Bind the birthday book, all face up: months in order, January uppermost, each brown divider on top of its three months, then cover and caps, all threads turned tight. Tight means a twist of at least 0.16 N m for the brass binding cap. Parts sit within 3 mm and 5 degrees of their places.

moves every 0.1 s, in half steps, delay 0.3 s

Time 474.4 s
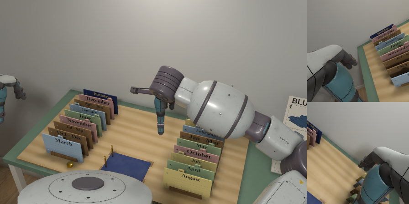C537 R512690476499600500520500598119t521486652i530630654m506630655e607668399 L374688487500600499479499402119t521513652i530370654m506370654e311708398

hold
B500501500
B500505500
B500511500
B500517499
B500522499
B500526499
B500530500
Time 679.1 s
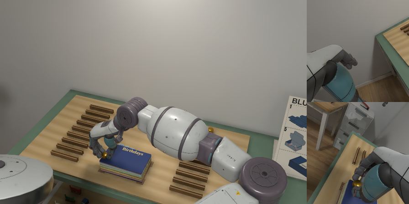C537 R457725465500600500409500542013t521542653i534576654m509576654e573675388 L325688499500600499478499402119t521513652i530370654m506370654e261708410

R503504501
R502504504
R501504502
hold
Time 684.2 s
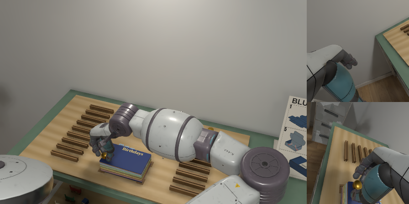C537 R457726465501600500424501565027t521534653i533582655m509582655e571663386 L325688499500600500478500402119t521513652i530370654m506370654e261708410

R498500501498416501500e475538553
R499502503498410501500
R499500503498402501500e449526577
R501500502497394499500
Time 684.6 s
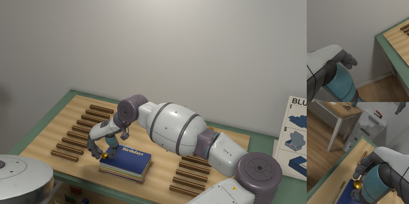C537 R457726465501600500401501516027t521534653i533582655m509582655e570674392 L325688499500600499478499402119t521513652i530370654m506370654e261708410

R500498500499392498500e429512586
R498500501497392499500e423496582
R498498501499392498500e419484578
R498498501499390498500e418482571
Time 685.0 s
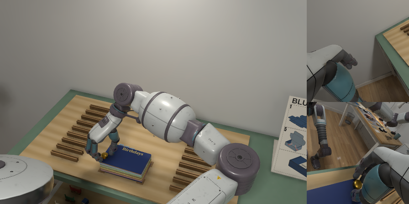C537 R457726466500600501415501447027t521534653i533582655m509582655e561680406 L325688499500600499479499402119t521513652i530370654m506370654e261708410

R498500501498390496500e424452556
R498500501500392496500e423400539
R497496499500392496500e422364522
R499494498501392497500t500503500i500497500m500497500e432376509
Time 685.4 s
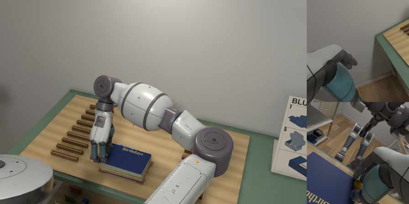C537 R457726466498600501477501403027t521534653i533582655m509582655e546679422 L325688499500600499479499402119t521514652i530370654m506370654e261708410

R501496497501392497500t500505500i500495500m500495500e449416503
R502498499499412498500i500495500m500495500e462440499
R502500499499452498500t500505500i500495500m500495500
Rt500499500i500495500m500495500
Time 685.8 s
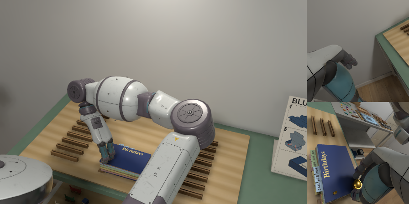C537 R456726466498600501553502415025t521535653i533581655m509581655e531657427 L325688499500600499478499402119t521513652i530370654m506370654e261708410

Ri500494500m500500499
Rt500505499i500498499m500498499
R501500502500520500500t501516496i499495498m500494497e496494500
R501500502500560500500t502521494i499494497m500491497
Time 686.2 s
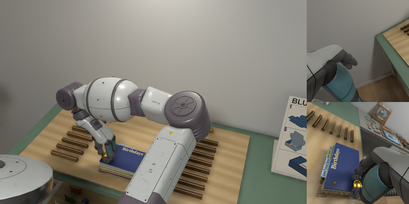C537 R457726465499600500576501435018t521537654i534575655m509576655e527649427 L325688499500600499478499402119t521513652i530370654m506370654e261708410

R500500500500592500500t503520494i499493498e517502490
R502500499500606500500t503521493i498491497m499490496
R502500499500608500500t503523492i498490496m499489495e543506474
R502500499498608501500t504524492i498489496m499488495
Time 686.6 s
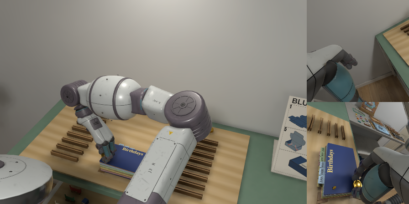C537 R456726466500600501555501417014t521540653i534574654m509575654e527649426 L325688499500600499479500402119t521513652i530370654m506370654e261708410

R501500497499608503500e580542458
R501500497501608502500e595558447
R502500499501608502500e595558438
R501500497501610502500
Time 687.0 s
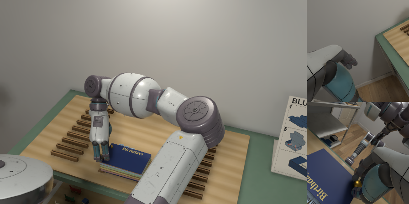C537 R457726466501600501481501402013t521540653i534574654m509575654e535650422 L325688499500600499478500402119t521514652i530370654m506370654e261708410

R501500497502610504500
R501500497502608504500e569486410
R499500498502604504500
R499500498502598504500e539456419
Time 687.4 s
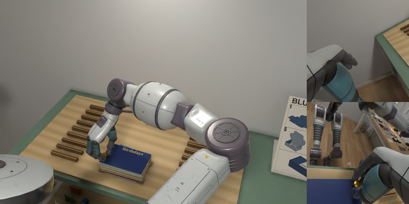C537 R457726466502600500417502445013t521540653i534574654m509574654e553660410 L325688499500600499478500402119t521513652i530370654m506370654e261708410

R499500498502590504500
R499500498501576502500e507434442
R498500501503564501500
R498500501503558501500e477418464
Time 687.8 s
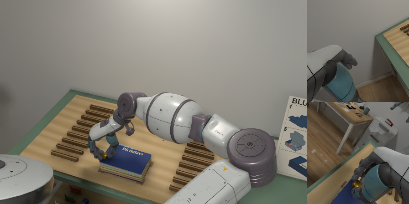C537 R457726465501600499401501514013t521540653i535574654m509574654e564654393 L325688499500600499478500402119t521513652i530370654m506370654e261708410

R498500501503556501500e477432473
R500500500500552500500e486462484
R500502500500550500500e495486494
R500502500502550499500e498500501
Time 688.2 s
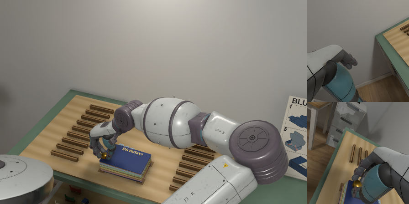C537 R457726465500600499418501558013t521540653i535574654m509574654e563639383 L325688499500600499478499402119t521513652i530370654m506370654e261708410

R498500501502550499500e503512507
R498502501502558499500e507530521
R501502502502568499500e505548537
R501502502502574499500e497552552
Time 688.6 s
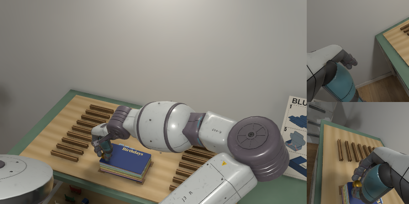C537 R457726465500600499444501583013t521540653i535574654m509574654e561634381 L325688499500600499478499402119t521513652i530370654m506370654e261708410

R499502503499584498500e483560575
R499500503499596498500e458544593
R501502502499604498500e432514598
R498500501500606496500e420506601
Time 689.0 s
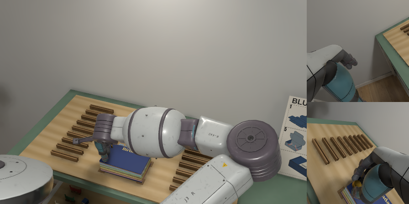C537 R457726465499600500491500600013t521540653i535574654m509574654e562642388 L325688498500600499479499402119t521513652i530370654m506370654e261708410

R498500501500606496500e405488592
R501500502498608496500e401470577
R501498502498608496500
R501500502498606496500t504521493i497491497m499492497e412464548
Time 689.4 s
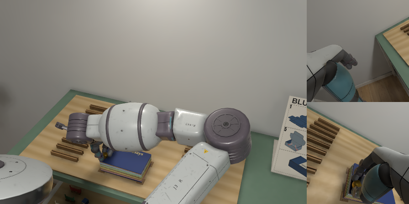C537 R456726465498600500561501579013t521540653i535574654m509574654e551648407 L325688499500600499479499402119t521514652i530370654m506370654e261708410

R500500500498582496500t501509498i499496499m500496499e429456527
R500498500498552496500t500499500i501500500m501500500
R502498499497534499500i501500500m501500500e475486509
R502500499498530501500t501499500i500501500m500500499e475478502
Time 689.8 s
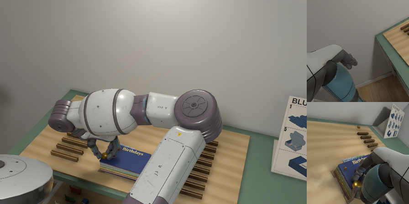C537 R456726466498600501599501515013t521540653i534574654m508574654e533643420 L325688499500600499478499402119t521513652i530370654m506370654e261708410

R500500500498530501500m499501500e472466497
R498500501497530499500t501499500i500503500m499502500e464456494
R498498501497530499500t501496500i500507500m500506500e435420483
R500498500500522500500i499508500e439418477
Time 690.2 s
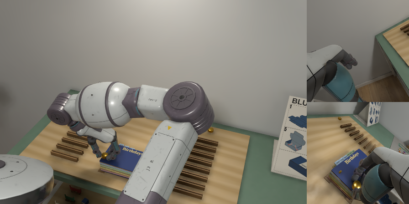C537 R457726465499600501599501488018t520536654i535575654m509575654e526638422 L325688499500600499478499402119t521513652i530370654m506370654e261707410

Ri499505500
R502500499500472500500t500500499i499501500m500502500e512500492
R503502501498428501500t500501500e544516487
R502502499498400501500t500501500e579542485
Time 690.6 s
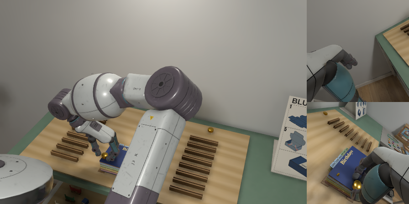C537 R456726466500600500596500471028t521533654i534582655m509581654e515624419 L325688499500600499478499402119t521513652i530370654m506370654e261707410

R501500497500392500500e600560480
R501500497503392501500e614576471
R502500499503392501500e620586460
R502502499501392502500
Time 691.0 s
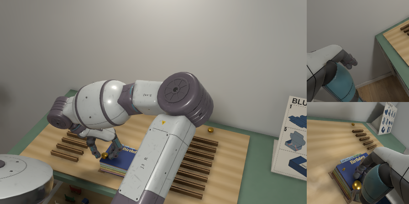C537 R456726466500600499597501523028t521534653i534582654m509582654e523627416 L325688499500600499478499402119t521513652i530370654m506370654e261708410

R502502499501392502500
R502498499501394502500
R502500499502398504500e592562417
R502500499500404504500
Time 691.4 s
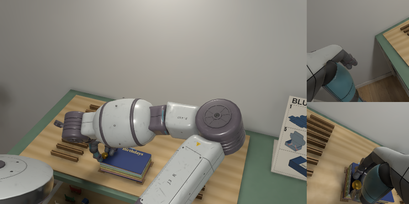C537 R457727465500600499553501585027t521534653i534582654m509582654e546642409 L325688499500600499478500402119t521513652i530370654m506370654e261708410

R502498499500412504500e560546434
R503500501502418504500
R501500502502424504500e533532461
R501500502499428503500
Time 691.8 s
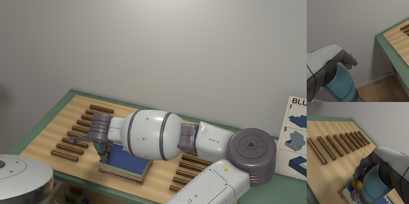C537 R457726465501600499484502599027t521534653i534582654m509582654e564654393 L325688499500600500478500402119t521513652i530370654m506370654e261707410

R501498502499430503500
R501500502499428503500e514564507
R501500502499428503500
R503502501499428503500
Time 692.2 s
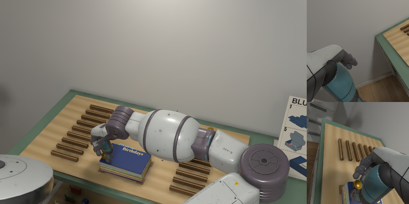C537 R457726465502600500435501576027t521534653i534582654m509582654e571660386 L325688499500600500478500402119t521513652i530370654m506370654e261708410

R501500502498424501500
R498500501498418501500e473534553
R498500501498412501500
R498500501498402501500e451528577
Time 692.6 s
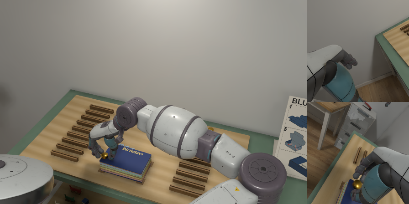C537 R457726465501600501406501534027t521534653i534582654m509582654e572671389 L325688499500600499478499402119t521513652i530370654m506370654e261708410

R498500501497394499500
R499498503497392499500e425514592
R499500503497392499500e424502584
R498500501499392498500e418486580
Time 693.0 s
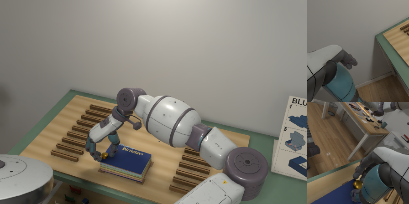C537 R457726465500600501405500468027t521534653i534582654m509582654e565678401 L325688499500600499479499402119t521513652i530370654m506370654e261708410

R497498499498392496500e417486574
R497498499498392496500e418460563
R496498502498392496500e423410543 Le499500498
R498496501501392497500e422370526
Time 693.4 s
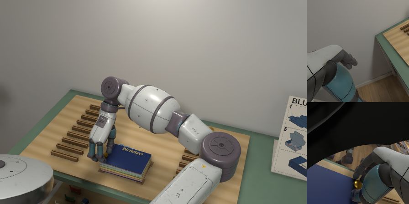C537 R457727466499600501455501411027t521534653i534582654m509582654e551680418 L325688499500600499478499402119t521513652i530370654m506370654e261708410

R499496498501392497500t500503500i500498500m500498500e428368510
R501496497501392497500t500506500i500495500m500496500e442414508
R501498497500404496500m500496500e460432498
R500500500499442498500t500505500i500495500m500495500
